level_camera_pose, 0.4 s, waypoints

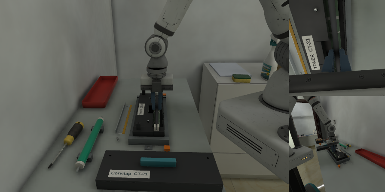R 37 366 687, 0 100 0, 100 0 -7, 11. Base. Camera 422, -1 43 90, 100 2 0
R509592422500600500600500493011 B500500500

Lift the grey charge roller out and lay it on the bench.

R521583421500600500600500493007
